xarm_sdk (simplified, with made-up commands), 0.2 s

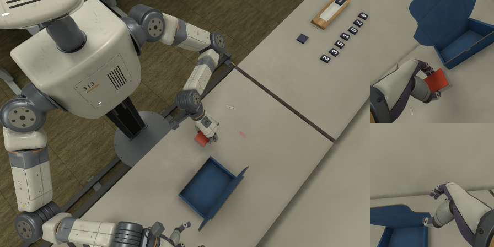R 644 -129 248, 18 68 -71, 97 -26 0, 64, tips 15 7 124, 24 86 125, 6 86 125, -10 40 66, -21 39 59. L 414 174 123, 0 0 -100, -99 -10 0, 49, tips 15 -15 125, 24 -79 125, 6 -79 126, -10 -43 56, -22 -41 51. Base. Camera 552 -57 1013, -25 22 -94, 70 71 -2
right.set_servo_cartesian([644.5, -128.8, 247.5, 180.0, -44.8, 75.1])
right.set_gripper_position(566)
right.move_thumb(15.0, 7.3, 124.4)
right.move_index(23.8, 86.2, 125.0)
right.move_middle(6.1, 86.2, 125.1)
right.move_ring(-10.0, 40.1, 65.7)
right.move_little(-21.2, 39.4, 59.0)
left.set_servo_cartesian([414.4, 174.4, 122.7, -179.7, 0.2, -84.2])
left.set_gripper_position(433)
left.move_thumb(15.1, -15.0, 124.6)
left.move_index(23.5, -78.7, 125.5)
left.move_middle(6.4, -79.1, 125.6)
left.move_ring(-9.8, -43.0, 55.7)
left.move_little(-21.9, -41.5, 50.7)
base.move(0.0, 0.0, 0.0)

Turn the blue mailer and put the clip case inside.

right.set_servo_cartesian([644.4, -127.6, 248.1, 180.0, -44.7, 74.9])
right.set_gripper_position(570)
right.move_thumb(15.4, 6.6, 124.3)
right.move_middle(6.2, 85.8, 125.0)
right.move_ring(-10.0, 40.2, 65.2)
right.move_little(-20.9, 39.4, 59.1)
left.set_servo_cartesian([414.5, 175.3, 122.9, -179.8, 0.2, -84.2])
left.set_gripper_position(302)
left.move_thumb(16.5, -32.9, 122.2)
left.move_index(22.7, -69.3, 124.4)
left.move_middle(6.1, -70.4, 123.6)
left.move_ring(-9.9, -43.2, 55.6)
left.move_little(-21.5, -41.5, 50.7)
base.move(-0.2, -17.2, 1.2)
